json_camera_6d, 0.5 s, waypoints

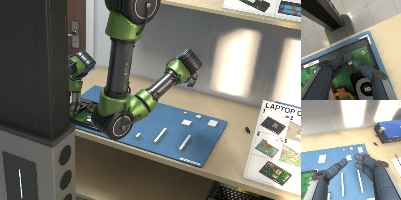R 141 -76 1715, 32 33 89, 88 26 -41, 15, tips 0 -17 146, 12 16 146, -12 15 147. L -348 45 1902, -12 98 15, -64 -19 75, 3, tips 0 11 145, 12 -6 145, -12 -11 147. Base. Camera 1854, 7 -88 -47
{"right": {"position": [0.141, -0.076, 1.715], "rotation": [0.361, -0.910, 0.203, 0.876, 0.256, -0.409], "gripper": 0.015, "thumb": [0.000, -0.017, 0.146], "index": [0.012, 0.016, 0.146], "middle": [-0.012, 0.015, 0.147]}, "left": {"position": [-0.348, 0.045, 1.902], "rotation": [-0.763, 0.008, -0.646, -0.635, -0.191, 0.748], "gripper": 0.003, "thumb": [0.000, 0.011, 0.145], "index": [0.012, -0.006, 0.145], "middle": [-0.012, -0.011, 0.147]}, "base": [0.000, 0.000, 0.000]}

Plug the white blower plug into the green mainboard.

{"right": {"position": [0.141, -0.076, 1.715], "rotation": [0.361, -0.910, 0.203, 0.876, 0.256, -0.409], "gripper": 0.015, "thumb": [0.000, -0.016, 0.146], "index": [0.012, 0.015, 0.147], "middle": [-0.012, 0.016, 0.147]}, "left": {"position": [-0.348, 0.051, 1.904], "rotation": [-0.764, 0.008, -0.646, -0.635, -0.191, 0.748], "gripper": 0.000, "thumb": [0.000, 0.007, 0.144], "index": [0.012, -0.005, 0.145], "middle": [-0.012, -0.003, 0.144]}, "base": [0.000, 0.000, 0.000]}
